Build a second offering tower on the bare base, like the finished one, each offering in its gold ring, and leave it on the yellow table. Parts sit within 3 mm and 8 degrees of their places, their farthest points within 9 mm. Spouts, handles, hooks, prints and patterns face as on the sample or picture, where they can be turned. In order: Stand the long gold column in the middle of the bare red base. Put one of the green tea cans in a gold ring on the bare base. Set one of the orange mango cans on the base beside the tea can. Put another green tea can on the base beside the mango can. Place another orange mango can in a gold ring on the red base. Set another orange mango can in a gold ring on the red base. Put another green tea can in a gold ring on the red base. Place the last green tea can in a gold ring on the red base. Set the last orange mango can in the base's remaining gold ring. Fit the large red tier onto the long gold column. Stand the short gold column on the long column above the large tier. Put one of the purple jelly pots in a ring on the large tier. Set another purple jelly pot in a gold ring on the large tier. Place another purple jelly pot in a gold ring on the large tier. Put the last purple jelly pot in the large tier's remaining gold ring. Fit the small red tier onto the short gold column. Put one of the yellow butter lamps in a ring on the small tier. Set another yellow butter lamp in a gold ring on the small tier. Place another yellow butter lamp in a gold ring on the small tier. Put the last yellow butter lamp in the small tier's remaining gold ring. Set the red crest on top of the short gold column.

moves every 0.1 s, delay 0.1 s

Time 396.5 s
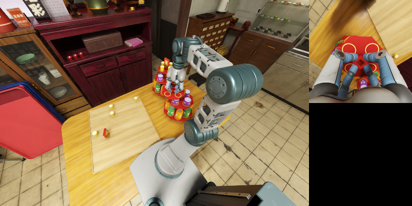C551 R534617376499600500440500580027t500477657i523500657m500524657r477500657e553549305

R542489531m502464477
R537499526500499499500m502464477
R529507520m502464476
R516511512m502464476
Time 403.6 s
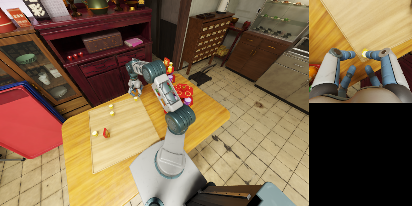C551 R459673416500600500436501577046t500467657i533500657m500533658r467500658e500579362

R490525504
R496516502e497514504
R499507501e501508501
Re501502500
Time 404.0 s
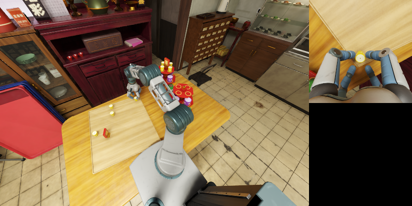C551 R455683417500600500436500577046t500467657i533500657m500533658r467500658e495586365

hold
hold
hold
R501505500499502500500
R501511500499505500500
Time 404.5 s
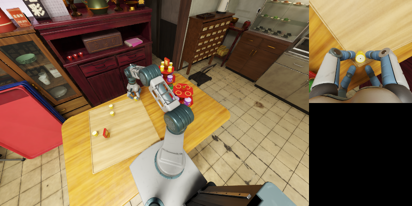C551 R455683417500600500436500577046t500467657i533500657m500533658r467500658e495587365

R500514500500504500500
R500513499t500501500i499500500m500498500r502500500
R500511499t500504499i494500498m500494498r507500498
R500509500t500501500i499500500m500499500r501500500
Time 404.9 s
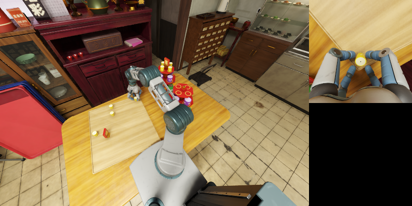C551 R455688417500600500440500580046t500467657i533500657m500532658r467500658e494589367

Rt500501500r501500500
Ri501500501
Rr499500500
Rt500505500i496500500m500495500r505500500
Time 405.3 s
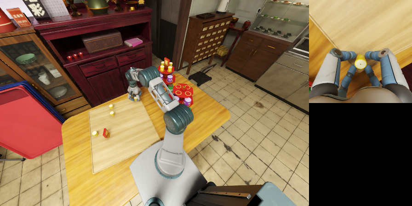C551 R455690417500600500440500580042t500469657i531500657m500531658r469500657e493590367

Ri495500500
Rt500505500i495500500m500495500r505500500
Rt500505500i495500500m500495500r505500500
Rt500505500i495500500m500495500r505500500
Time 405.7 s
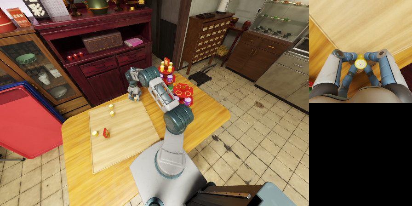C551 R455690417500600500440500580032t500475657i526500657m500526658r474500657e494590367

Rt500502500i495500500m500495500r505500500
Rt500502499i497500499m500496499r503500499
Rt500505497i493500496m500492496r507500496
Rt500508496i489500494m500488494r512500494
Ri488500494m500487493r513500494
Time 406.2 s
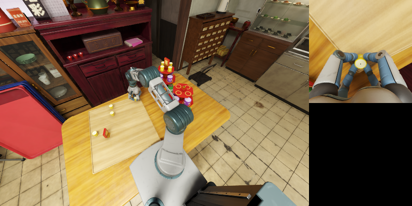C551 R455690417500600500440500580028t500477657i524500658m500524658r476500658e494590367

Rr512500495
Rm500488494
Rm500488495
hold
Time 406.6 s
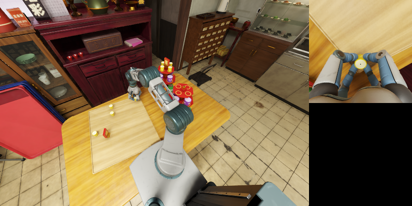C551 R455690417500600500440500580027t500477657i523500657m500523657r477500657e494590367

hold
R500496500
R501490500
R504480499
R508470499500501500500
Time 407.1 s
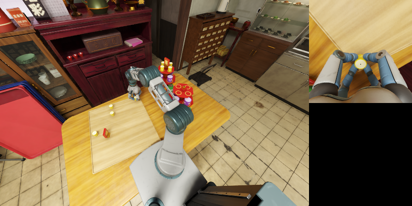C551 R456687417500600500440500580027t500477657i523500657m500524657r477500657e494589367

R516460497500502500500
R523454495500503500500
R532453493499505500500
R536456493499507500500
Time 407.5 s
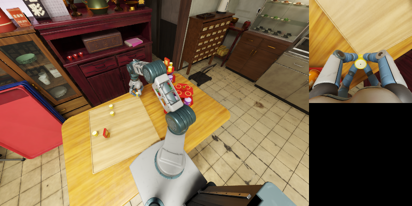C551 R463670416500600501443499582027t500477657i523500657m500524657r477500657e501579362

R540459493499509500500
R542461491499510499500e533479481
R544463490499511499500
R546465491500511500500
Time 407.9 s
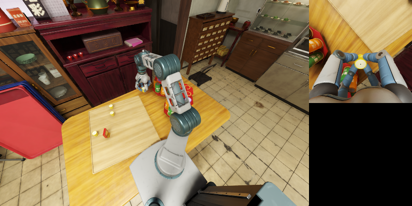C551 R480653412500600500454500589027t500477657i523500657m500524657r477500657e514568355

R546468491500511500500
R547469490499511500500
R548470490499511499500
R549470491499511499500
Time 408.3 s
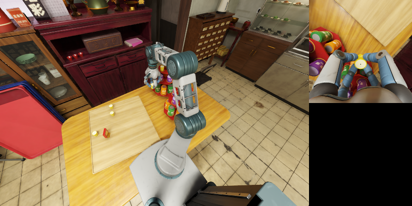C551 R500640409499600500469500595027t500477657i523500657m500524657r477500657e528560345

R549471491499511500500
R549472490500511500500
R550473490500511499500
R550473490499511499500
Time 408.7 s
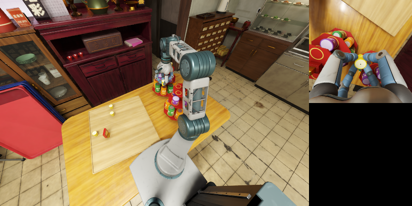C551 R520628405500600500484500599027t500477657i523500657m500524657r477500657e539555336

R550475490499511500500
R551476490500511500500
R552479489500511500500
R551482490500510499500e519500490
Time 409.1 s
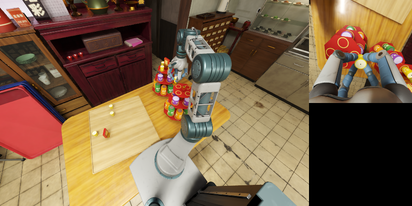C551 R542617401499600500500500600027t500477657i523500657m500523657r477500657e547553329

R547490491499508499500e518502492
R539500492499507500500e514501494
R524514495500505500500
R512524498500503500500
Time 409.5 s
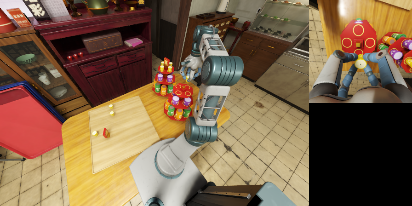C551 R561616397500600500513500599027t500477657i523500657m500524657r477500657e556553325

R504523499
R501516499
R499508500
hold
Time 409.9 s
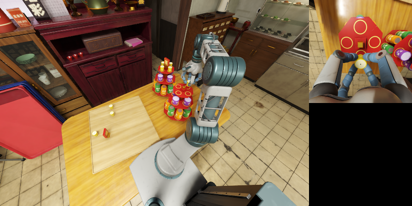C551 R562623396500600499514501599027t500477657i523500657m500524657r477500657e556553325

hold
R500500500
hold
R500502499
R499505500
R499507500
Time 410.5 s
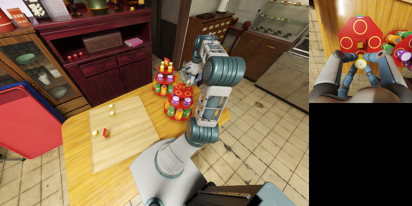C551 R562624396500600500514500599027t500477657i523500657m500524657r477500657e556553325

R500508500
R500507500
R500504500
R500502500t500503499i495500498m500494498r506500497
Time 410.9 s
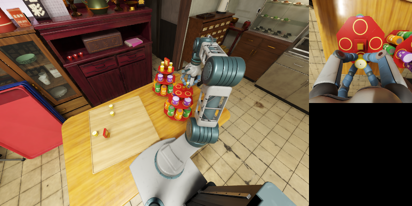C551 R562627396500600499514501599027t500477657i523500657m500524657r477500657e556553325

Rt500501500i501500500m500501500r501500500
Rt500498500i502500500m500502500r498500500
Rt500496500i504500500m500504500r496500500
Rt500494500i505500500m500505500r494500500
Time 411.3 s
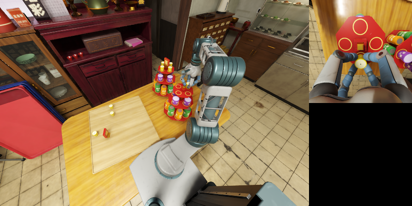C551 R562627396500600500514500599030t500476657i525500657m500525658r476500658e556553325

Rt500494500r494500500
Rt500497500r496500500
hold
Ri501500500
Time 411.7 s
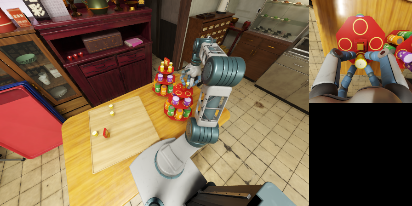C551 R562627396500600500514500599041t500470657i530500657m500530658r469500658e556553325

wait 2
R500496500
R500490500
R499480500
R496473499t500497500i503500500m500503500r498500500
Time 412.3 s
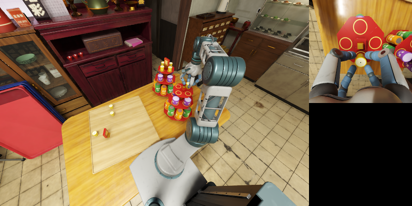C551 R562623396500600500514500599041t500470657i530500657m500530658r469500658e556553325

R487472498
R476478497500501500500i502500500
R461489495
R451501493500501500500
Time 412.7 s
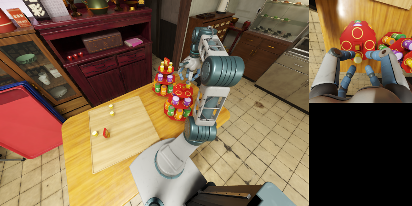C551 R555614396500600500515500599047t500467657i533500657m500533658r467500658e554552324

R447510493500502500500
R447516493500503500500
R447519493e488500501
R447520492499502500500e489501504
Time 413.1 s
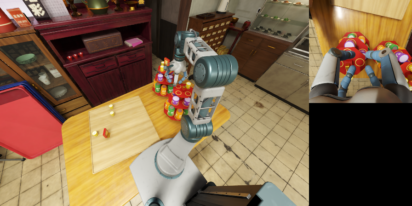C551 R533619392500600500518500598047t500467657i533500657m500533658r467500658e547550321

R448521492499503501500
R448521493500503501500
R447520493500502501500
R448520493500502500500
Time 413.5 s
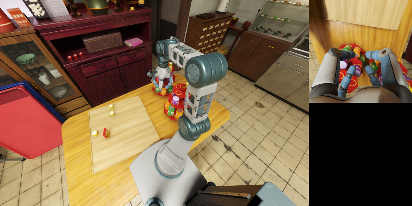C551 R511628389500600500521500598047t500467657i533500657m500533658r467500658e541551324

R448521493500503500500
R448521493500503501500
R448520492500502501500
R448520492501502501500
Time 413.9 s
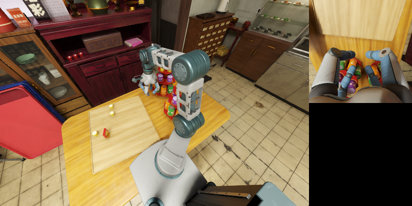C551 R489637386500600499525500597047t500467657i533500657m500533658r467500658e531552329

R447521493501503501500
R448521493500503500500
R449522493500502500500
R449522493500502501500e465513513
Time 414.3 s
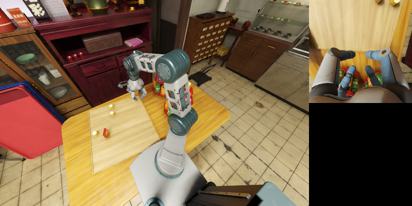C551 R467645383501600500529500596047t500467657i533500657m500533658r467500658e517554335

R449522493500503501500e464515512
R449523493e461516511
R449524493501502501500
R450525493501503501500
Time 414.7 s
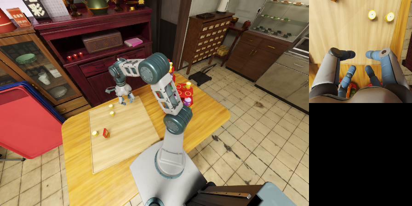C551 R445655379501600499532500595047t500467657i533500657m500533658r467500658e501560340

R451526493
R451528493500502500500
R452531494
R456532494500501501500
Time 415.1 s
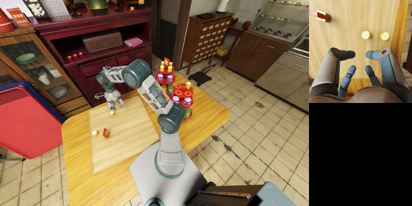C551 R424666376501600499536500593047t500467657i533500657m500533658r467500658e482568343

R464532495501501501500
R473530497
R484524499
R493516500
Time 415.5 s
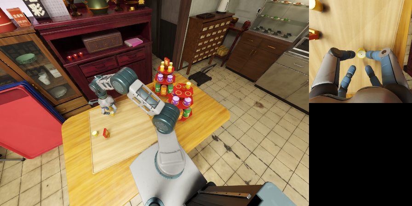C551 R410680374501600500537500593047t500467657i533500657m500533658r467500658e467579345

R499507500
Re502504501
R500500500
hold
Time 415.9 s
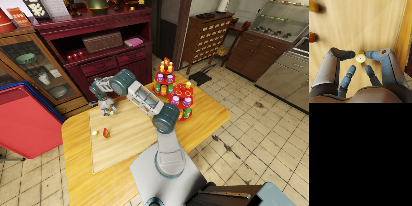C551 R409683374500600500537500593047t500467657i533500657m500533658r467500658e465582345

hold
R500505500500504500500
R501511500500508500500
R500514500500507500500
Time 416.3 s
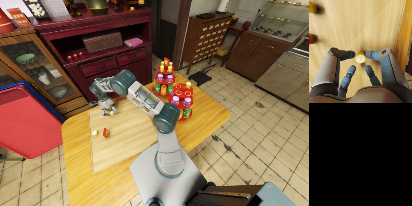C551 R409684374500600500540500592047t500467657i533500657m500533658r467500658e465583345

R500514500m500499500r501500500
R500511500t500503499i495500498m500494498r506500498
R500509500t500502500i498500500m500498500r502500500
Rt500502500i496500499m500495499r504500499
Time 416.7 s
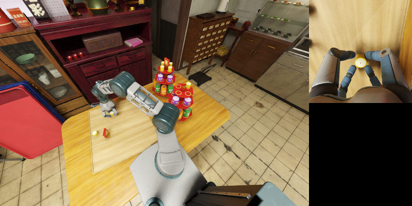C551 R409690374500600500544500590043t500468657i531500657m500530657r470500657e463585346

R500501500t500498501i502500501m500501501r499500501
Rt500500501i501500501
Rt500504501i497500501m500496501r504500501
Rt500505500m500495500
Rt500506500i495500500m500494500r505500500
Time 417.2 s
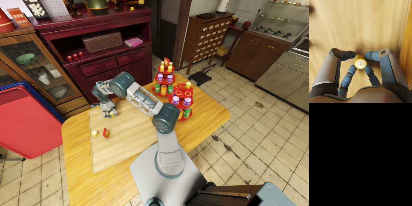C551 R409690374500600500544500590041t500469658i530500657m500530658r471500658e463586346

Rt500506500i495500500m500494500r506500500
Rt500506500i495500500m500494500r506500500
Rt500501500i495500500m500499500r503500500
Rt500503498i497500499m500496498r504500498
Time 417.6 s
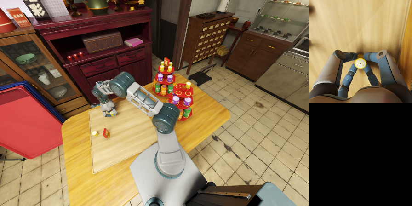C551 R409690374500600500544500590029t500476659i525500658m500524659r476500659e463586346

Rt500506497i493500497m500491496r509500496
Rt500510496i489500495m500486494r513500494
Ri488500494m500485493r514500493
hold
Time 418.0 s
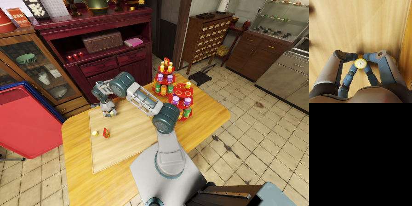C551 R409690374500600500544500590027t500477658i524500658m500523658r477500658e463586346

Rr513500494
Rm500487494
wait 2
R501496500
R502491500
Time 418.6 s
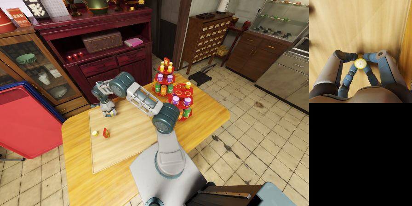C551 R409690374500600500544500590027t500477658i524500657m500523658r478500658e463586346

R507483500
R514476501
R525469502499499500500
R534466502
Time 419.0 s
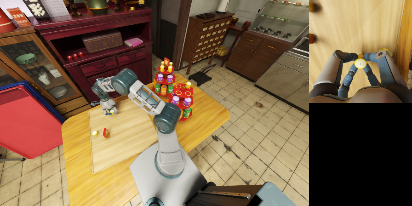C551 R414682374500600500544500590027t500477658i524500657m500523658r478500658e467581345

R541466502500498500500
R544468502500498500500
R546469502500497499500
R547471503499496499500
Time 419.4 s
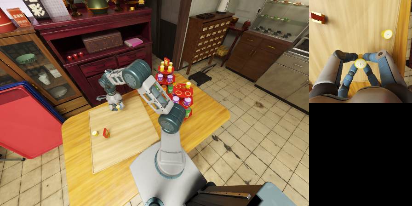C551 R431668375499600500541500591027t500477658i524500657m500523658r478500658e483569343

R547473503499496499500
R548474503499496499500e544484490
R549474502500496500500
R550474502500496500500
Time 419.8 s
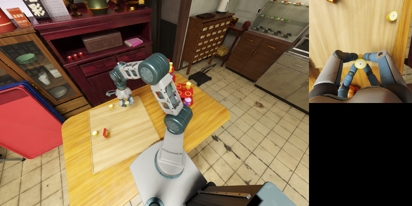C551 R451657377500600500536500593027t500477658i524500657m500523658r478500658e501560339

R549475502500496499500
R548477503499496499500
R549477503499497499500
R550477503499497499500
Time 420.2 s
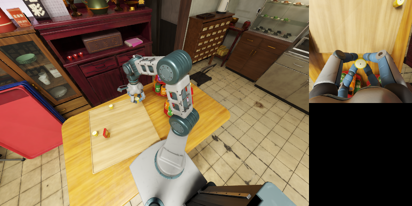C551 R471647378499600500530500595027t500477658i524500657m500523658r478500658e518554333

R550477503500496499500
R549477503500496500500
R550478503500496500500
R550478503500496499500
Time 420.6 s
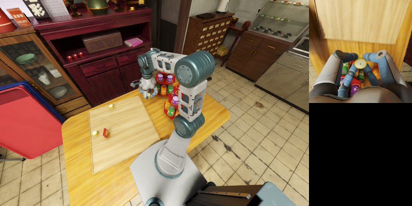C551 R492637379499600500525500597027t500477658i524500657m500523658r478500658e533551325

R550479503499496499500
R550480503499496499500
R551481503500496499500
R551481503500497500500
